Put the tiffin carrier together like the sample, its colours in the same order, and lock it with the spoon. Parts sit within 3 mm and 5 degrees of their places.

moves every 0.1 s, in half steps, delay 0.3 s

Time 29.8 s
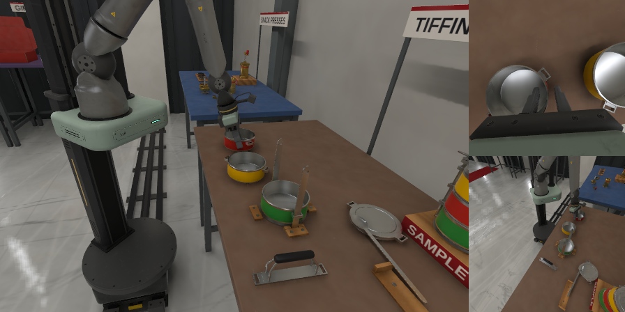C529 R509599452532595499498500400030e458459453

hold
hold
hold
hold
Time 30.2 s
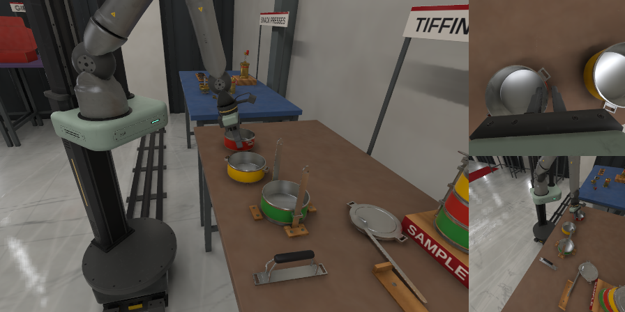C529 R509600451532595499498500400005e458459453

hold
R499492498
R500482496
R504464486
R507448475502504499500
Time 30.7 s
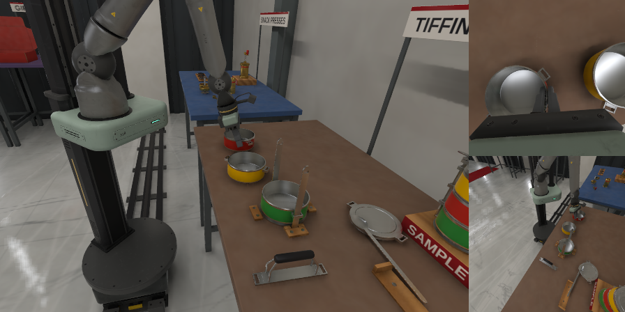C529 R509599451532595499497500400004e458459453

R510436457502506499500
R514430441500506500500
R518430427500508500500
R521432421500510500500
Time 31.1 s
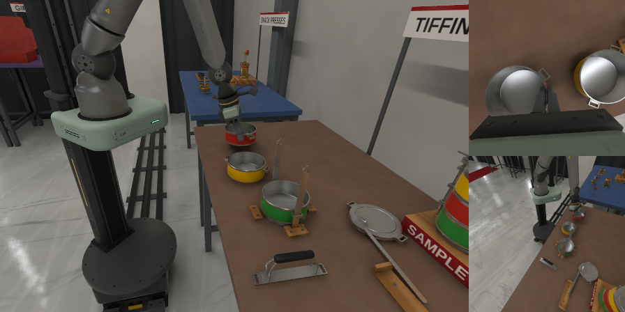C529 R510590447532595499496500400004e452455450

R523438415500510500500
R522442414500510500500
R523442411500510500500
R522442414500510500500
